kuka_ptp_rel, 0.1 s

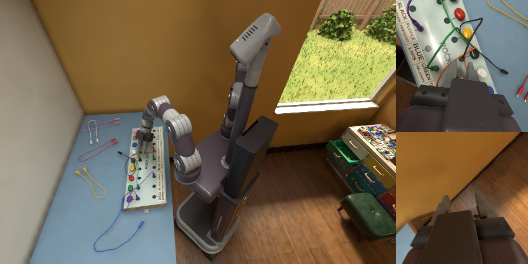R joints 62 -12 29 123 1 6 12, 235 -517 259, 26 -48 -84, -95 -28 -13, 60. L joints -15 27 51 65 148 -63 -34, 431 201 102, -19 54 -82, 94 34 0, 25. Torso joints 673. Base. Camera -296 585 1043, 44 -56 -70, -76 -65 5

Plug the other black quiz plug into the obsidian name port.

R: PTP_REL {A1 -0.01, A2 -0.15, A3 -0.23, A4 -0.04, A5 -0.12, A6 0.43, A7 0.12}
L: PTP_REL {A1 -0.22, A2 -2.12, A3 -0.14, A4 -0.11, A5 0.62, A6 -2.11, A7 -1.17}
SET_torso({t1 -2.0})
